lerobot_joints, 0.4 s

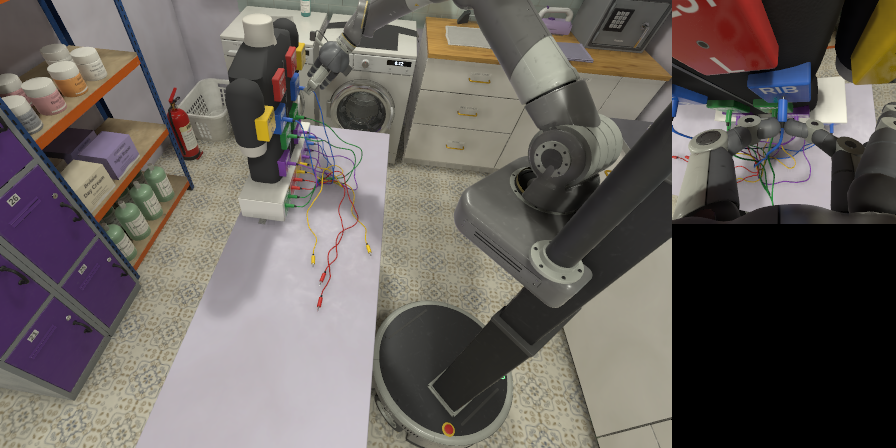R joints 6 53 5 69 29 59 2, 821 126 304, 27 58 -76, 70 -67 -26, 4, tips 0 -17 158, 30 124 157, 0 10 160, -30 123 159. Torso joints 960. Base. Camera -99 689 887, 51 -39 -76, -58 -81 3
{"j1.pos": 5.9, "j2.pos": 53.4, "j3.pos": 5.1, "j4.pos": 69.5, "j5.pos": 29.1, "j6.pos": 58.6, "j7.pos": 2.4, "grip.pos": 2, "thumb_x.pos": 0.0, "thumb_y.pos": -16.8, "thumb_z.pos": 157.9, "index_x.pos": 30.3, "index_y.pos": 124.3, "index_z.pos": 157.4, "middle_x.pos": 0.0, "middle_y.pos": 10.2, "middle_z.pos": 160.0, "ring_x.pos": -30.3, "ring_y.pos": 122.7, "ring_z.pos": 158.8, "t1.pos": 960.0, "forward.pos": 0.0, "left.pos": 0.0, "turn_left.pos": 0.0}

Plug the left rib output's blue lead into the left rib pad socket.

{"j1.pos": 5.3, "j2.pos": 54.0, "j3.pos": 4.9, "j4.pos": 68.2, "j5.pos": 28.8, "j6.pos": 58.9, "j7.pos": 3.1, "grip.pos": 0, "thumb_x.pos": 0.0, "thumb_y.pos": -12.1, "thumb_z.pos": 155.9, "index_x.pos": 30.3, "index_y.pos": 117.4, "index_z.pos": 162.9, "middle_x.pos": 0.0, "middle_y.pos": 4.3, "middle_z.pos": 157.0, "ring_x.pos": -30.3, "ring_y.pos": 119.4, "ring_z.pos": 161.5, "t1.pos": 960.0, "forward.pos": 0.0, "left.pos": 0.0, "turn_left.pos": 0.0}
